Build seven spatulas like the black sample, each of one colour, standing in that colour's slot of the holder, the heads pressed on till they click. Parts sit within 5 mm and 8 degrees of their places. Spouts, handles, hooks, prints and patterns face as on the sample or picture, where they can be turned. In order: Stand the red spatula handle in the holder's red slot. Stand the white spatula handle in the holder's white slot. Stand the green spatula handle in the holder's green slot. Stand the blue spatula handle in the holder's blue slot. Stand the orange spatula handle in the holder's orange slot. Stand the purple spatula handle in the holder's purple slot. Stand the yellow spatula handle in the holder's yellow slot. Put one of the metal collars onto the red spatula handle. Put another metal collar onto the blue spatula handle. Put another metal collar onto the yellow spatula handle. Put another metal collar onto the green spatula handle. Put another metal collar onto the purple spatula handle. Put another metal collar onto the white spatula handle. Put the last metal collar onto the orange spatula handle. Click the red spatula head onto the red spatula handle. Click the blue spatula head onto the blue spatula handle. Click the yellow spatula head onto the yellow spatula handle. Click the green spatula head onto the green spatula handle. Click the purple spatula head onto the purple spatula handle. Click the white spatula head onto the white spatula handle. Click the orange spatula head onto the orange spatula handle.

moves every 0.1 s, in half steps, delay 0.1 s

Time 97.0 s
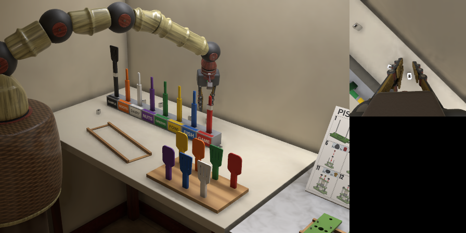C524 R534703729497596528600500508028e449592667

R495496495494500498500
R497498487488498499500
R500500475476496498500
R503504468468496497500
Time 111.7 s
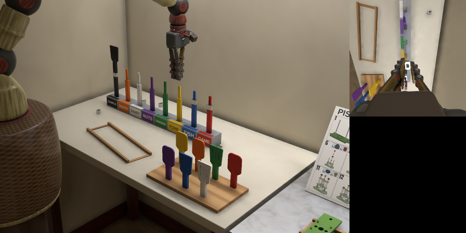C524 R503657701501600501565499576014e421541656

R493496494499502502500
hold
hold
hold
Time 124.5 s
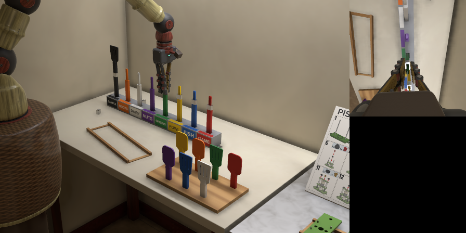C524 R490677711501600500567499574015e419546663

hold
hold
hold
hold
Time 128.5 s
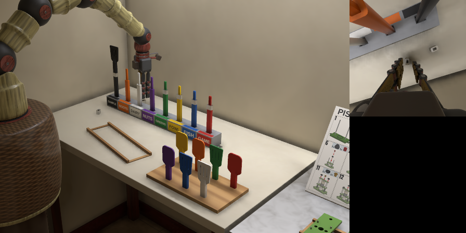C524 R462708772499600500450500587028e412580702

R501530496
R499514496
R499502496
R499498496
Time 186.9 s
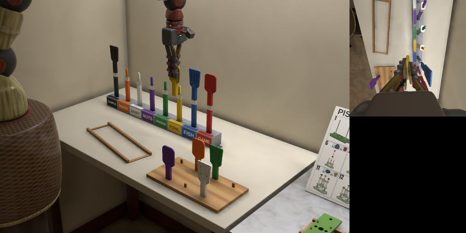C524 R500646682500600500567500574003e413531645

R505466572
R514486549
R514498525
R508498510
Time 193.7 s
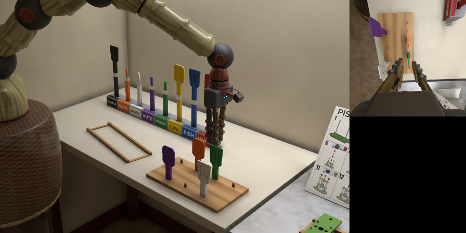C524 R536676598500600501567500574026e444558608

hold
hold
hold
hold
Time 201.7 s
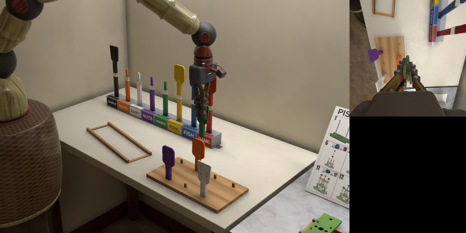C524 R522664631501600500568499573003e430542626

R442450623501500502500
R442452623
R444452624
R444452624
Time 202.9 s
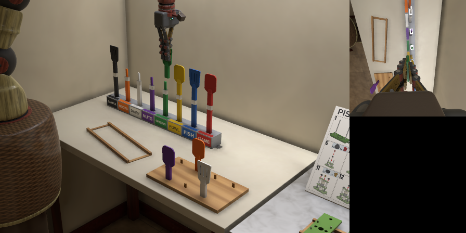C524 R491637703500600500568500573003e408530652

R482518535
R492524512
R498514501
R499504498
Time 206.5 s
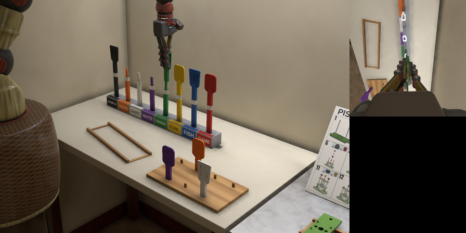C524 R491649712502600501567498574003e412536659

R493498496
R493494494
hold
hold
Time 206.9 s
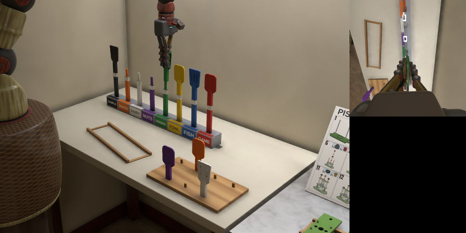C524 R491649712500600500567500574003e412536658

R495494496
hold
hold
hold
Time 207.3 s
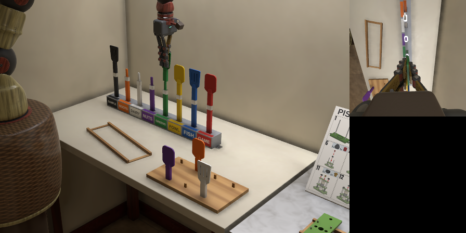C524 R490648712500600500567500574003e411535658

R495490496499498498500
R493486496
R493496496499498498500
R495514496
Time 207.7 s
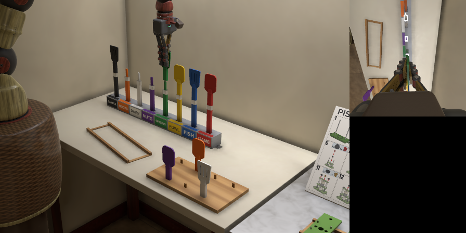C524 R490647711501600500566499575003e410534658

R499522498
R501518498
R501508498
hold
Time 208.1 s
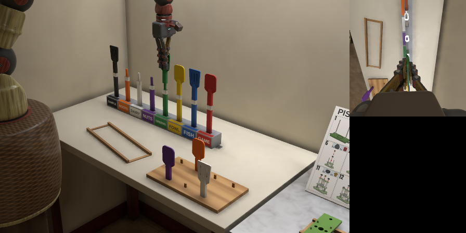C524 R490651711501600499566500575003e411536659

hold
hold
hold
R498508499
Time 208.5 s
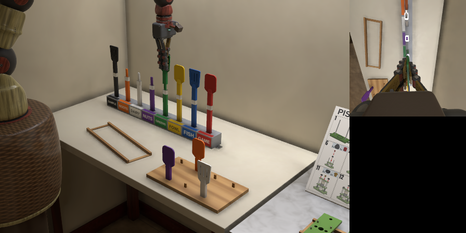C524 R490651711501600499566500575003e411536658

R496518499
R496528499
R499530498
R499534498
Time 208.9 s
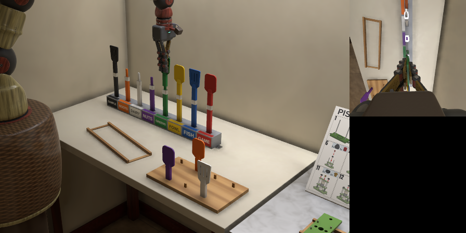C524 R490654711501600499566500575003e412537659

R497538497
R497534497
R495532496500500500500
R495534496
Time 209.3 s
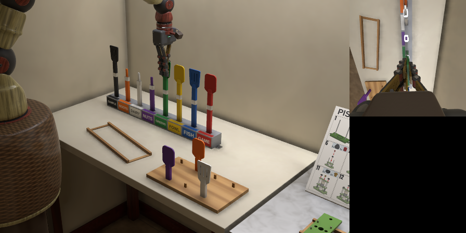C524 R490658711502600500566499575003e414539660

hold
hold
hold
hold
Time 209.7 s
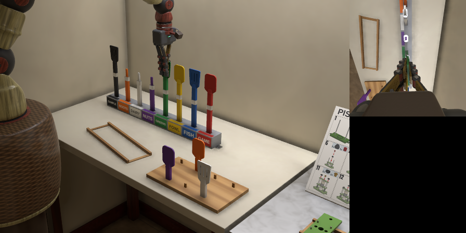C524 R490658712502600500566499575003e414539661

hold
R492524492
R492514492
R494506492
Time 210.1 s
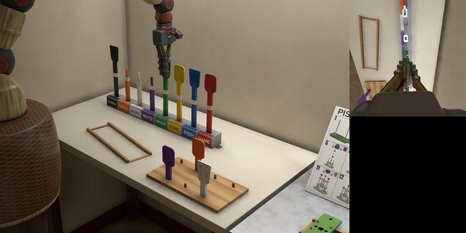C524 R490658712502600500566499575003e414539661

R493500494499500502520
hold
hold
hold
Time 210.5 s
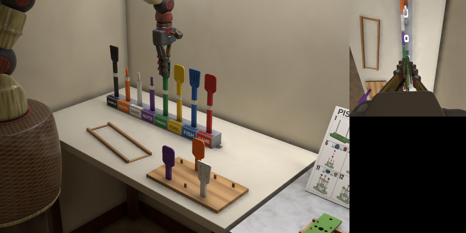C524 R490659711501600499566500575011e413538660

R499494498
hold
R499492498
R499480498
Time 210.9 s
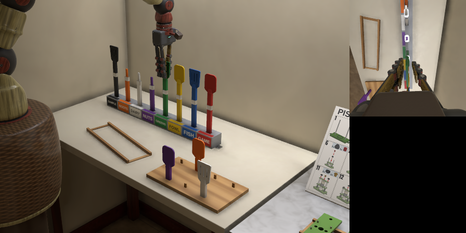C524 R490658711501600499566500575026e413538660

R498460499
R498424499
R497396497
R499390487
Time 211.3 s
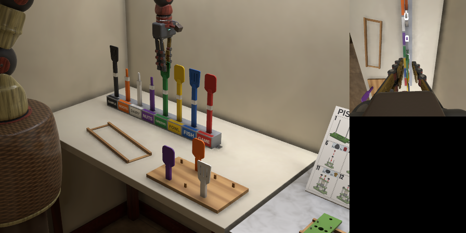C524 R490648711502600500566499575026e411535658

R500408471
R502452440
R503494412
R506532386
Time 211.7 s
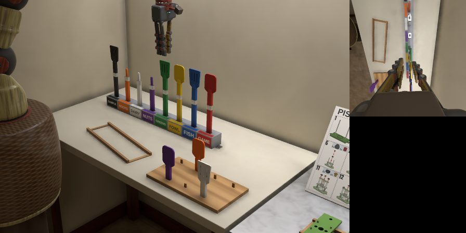C524 R490633703502600500566499575026e406528652

R508544372
R506552365499500502500
R505552367
R505552369
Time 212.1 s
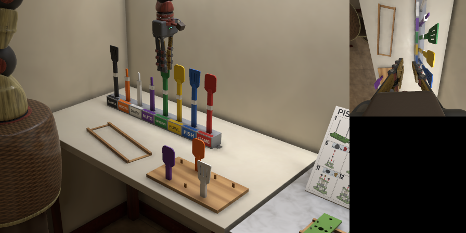C524 R492645673501600500566499575026e406526639

R505550369498502499500
R505550369
R505552369
R505552369500502500500
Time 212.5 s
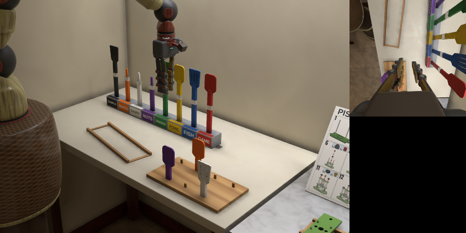C524 R493656646500600500566500575026e409527630

R505552369
R505552369
R505552369
R505548375498500499500
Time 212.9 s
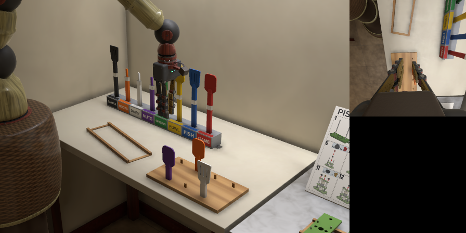C524 R495667619500600501567499574026e414531619

R504544385
R502534409
R501522436
R500510463
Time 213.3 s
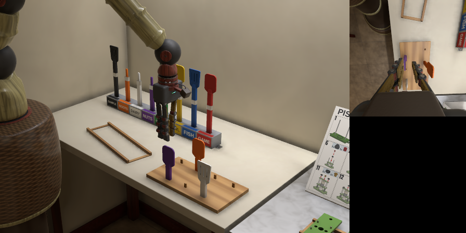C524 R496675600500600501567499574026e419536610

R501504482
hold
R499498498
hold
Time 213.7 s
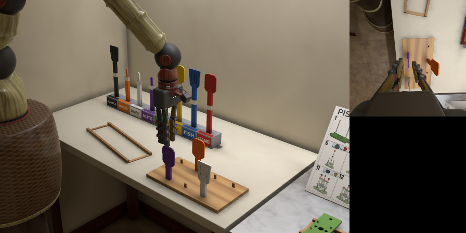C524 R496676597500600500567500574026e420537609

R496496499500502500500
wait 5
R498496501
hold
R496496501
Re515498500
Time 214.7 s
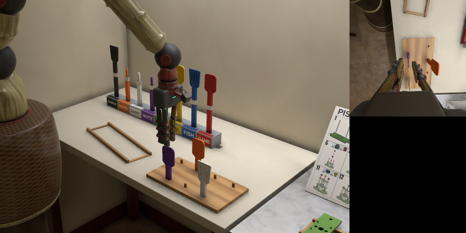C524 R496676598500600500568500574026e420536609

hold
R498506499
R499520502
R499538502
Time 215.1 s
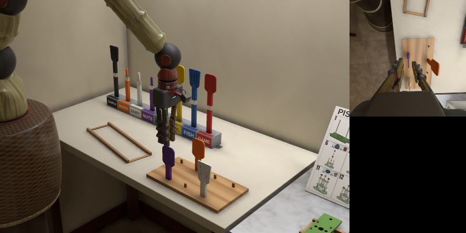C524 R496676598500600500568500574026e420536609

R499556502
R498564501
R496554501
R496536499
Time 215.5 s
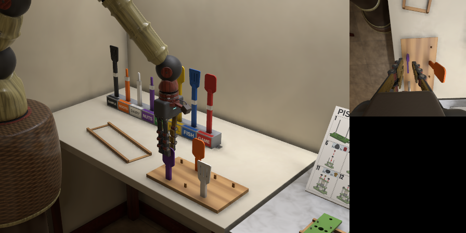C524 R496689598499600500568500574026e427544608

R496520499
R496508501
hold
hold
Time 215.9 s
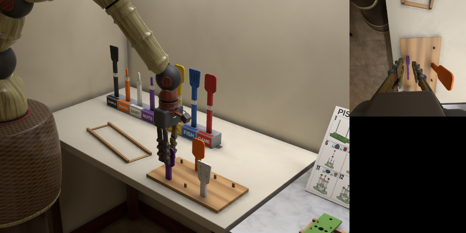C524 R496693598500600500568500574026e429545608

R498496499500498500474
hold
hold
hold
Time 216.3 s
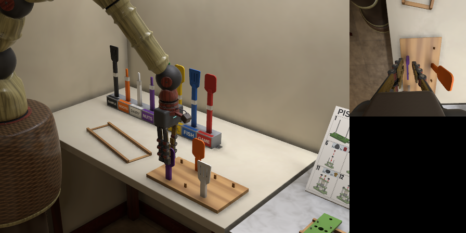C524 R496693598500600500567500574026e429545608

hold
hold
hold
hold
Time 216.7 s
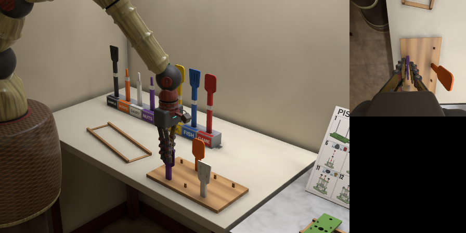C524 R496693598500600500567500574003e429545608

hold
hold
hold
hold
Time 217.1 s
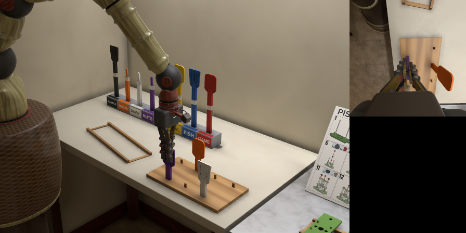C524 R496693598500600500567500574003e429545608

R498480499
R498460501
R495428509
R491408525
R488408559
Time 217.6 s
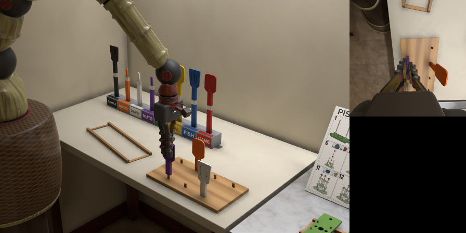C524 R496687599500600500567500574003e425541609

R481426594
R476446620
R475454630
R472458633
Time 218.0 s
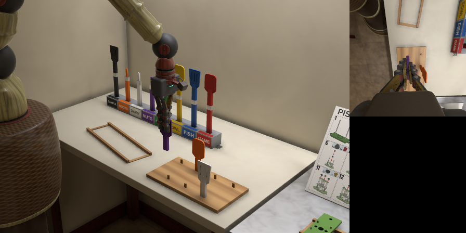C524 R493671615500600500567500574003e416532617

R470458633
R470458633
R472460633
R474460634
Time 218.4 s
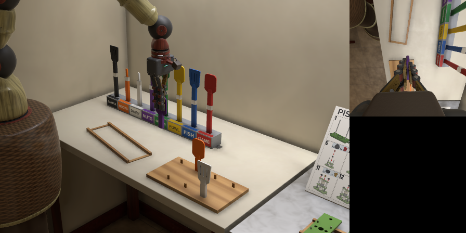C524 R488663643500600499567500574003e409528629

R474460636
R472458635
R472458635
R470460635
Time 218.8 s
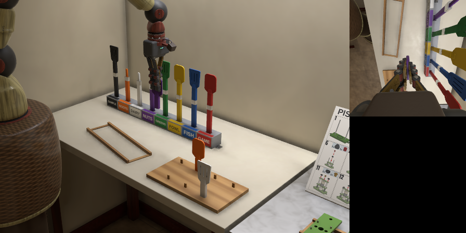C524 R483656670500600500567500574003e404526639

R472460635
R472460635
R472460633
R474462628502502501500
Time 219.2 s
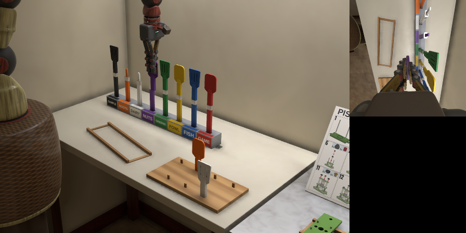C524 R477648697500600500567500574003e401526649

R475466615
R480472590
R485478562
R491488535
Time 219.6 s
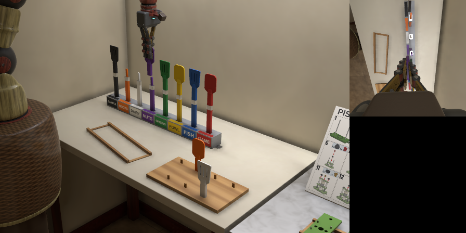C524 R473641722500600500568501574003e400529660

R496492515
R499496504
R500496500502500501500
hold
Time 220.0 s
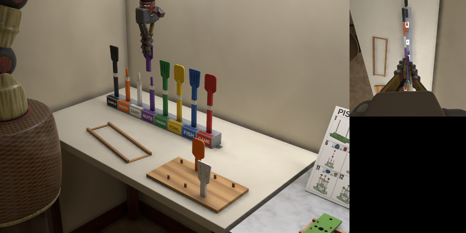C524 R472640726499600500568500574003e400530661

hold
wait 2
R501496496
R502496494
hold
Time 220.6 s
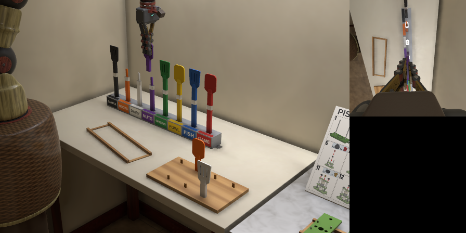C524 R472640726499600501567500574003e401530661

R499498496
hold
hold
R506502491500498500500
R514510487
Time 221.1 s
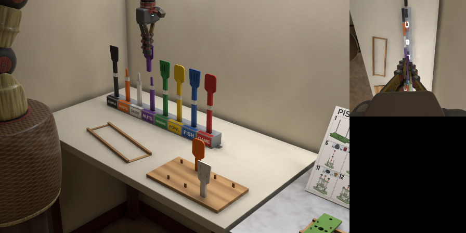C524 R472640726499600501567500574003e401530661

R514518487500498500500
R508520492
R504520495
R499520496
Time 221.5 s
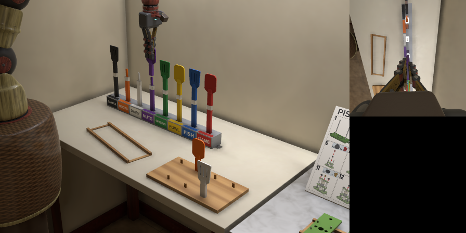C524 R475644724499600501567500575003e403531661

R497518497
R499514498
hold
R499500498
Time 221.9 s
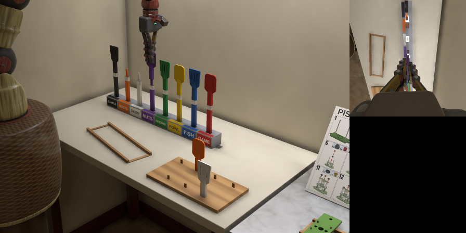C524 R475648724499600501567500575003e404533662

hold
hold
hold
R499508498
R499518498
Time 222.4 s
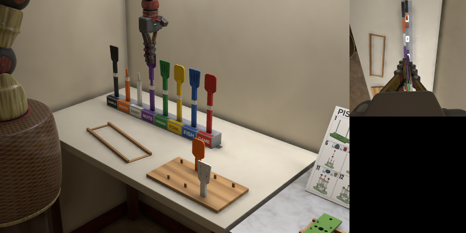C524 R475648724499600501567500575003e404532662

R499528498
R499530498
R499534498
R499538498
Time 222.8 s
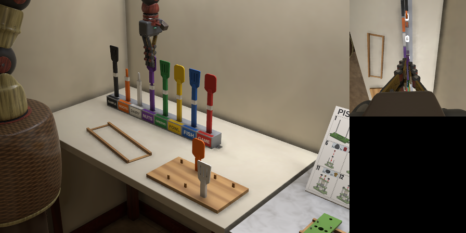C524 R475653724500600501567500575002e406535664

R499534498
R497532497
R495534495
hold
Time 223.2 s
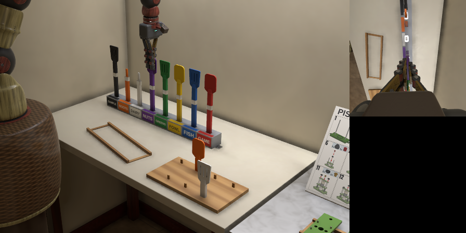C524 R475655724500600501567499575002e407536665

hold
R495524495498500501500
R493514494
R494506492
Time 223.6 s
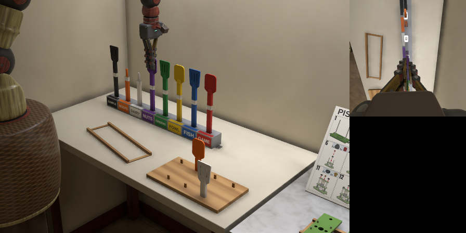C524 R475655725500600501567499575002e407536665

R494500492500500500520
hold
hold
R497500495
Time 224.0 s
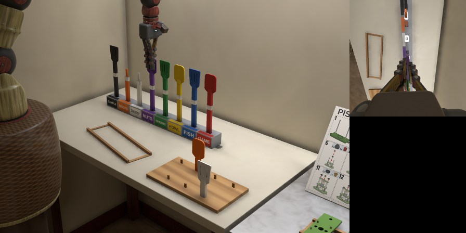C524 R475655724500600501567499575002e406535664

hold
hold
hold
hold
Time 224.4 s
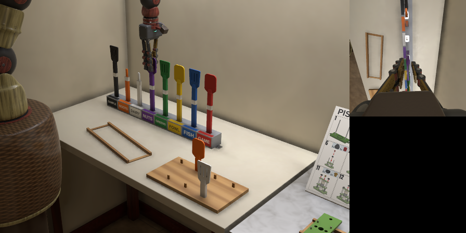C524 R475656724500600501567500575026e406535664

R499494498
R499480498
R499460498
R499426498
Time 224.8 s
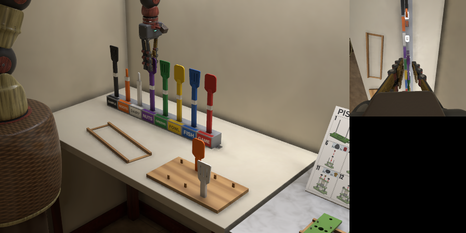C524 R475654724500600501567500575026e405534664

R499402496
R505400483
R511422459
R524464426
